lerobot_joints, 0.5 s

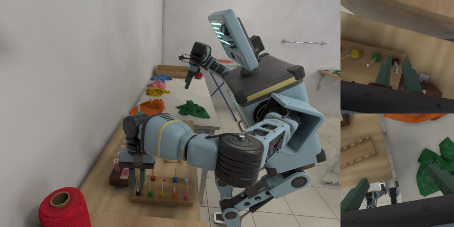R joints 133 59 -66 132 -77 107 -106, 396 -250 227, 26 0 -97, 0 -100 0, 110. L joints 134 54 -105 91 -95 94 -53, 552 405 68, -2 27 -96, 100 3 -1, 21. Torso joints 345. Base. Camera 429 841 567, 5 -89 -45, -100 -8 4
{"right_j1.pos": 133.3, "right_j2.pos": 59.0, "right_j3.pos": -66.3, "right_j4.pos": 131.8, "right_j5.pos": -77.0, "right_j6.pos": 106.6, "right_j7.pos": -105.8, "right_grip.pos": 100, "left_j1.pos": 133.5, "left_j2.pos": 54.0, "left_j3.pos": -105.4, "left_j4.pos": 91.1, "left_j5.pos": -94.8, "left_j6.pos": 94.3, "left_j7.pos": -52.7, "left_grip.pos": 19, "t1.pos": 345.3, "forward.pos": 0.0, "left.pos": 0.0, "turn_left.pos": 0.0}

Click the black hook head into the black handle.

{"right_j1.pos": 133.3, "right_j2.pos": 59.0, "right_j3.pos": -66.3, "right_j4.pos": 131.8, "right_j5.pos": -77.0, "right_j6.pos": 106.6, "right_j7.pos": -105.8, "right_grip.pos": 100, "left_j1.pos": 131.5, "left_j2.pos": 54.0, "left_j3.pos": -105.8, "left_j4.pos": 91.1, "left_j5.pos": -96.0, "left_j6.pos": 92.3, "left_j7.pos": -52.1, "left_grip.pos": 0, "t1.pos": 345.3, "forward.pos": -0.1, "left.pos": 0.2, "turn_left.pos": 0.0}
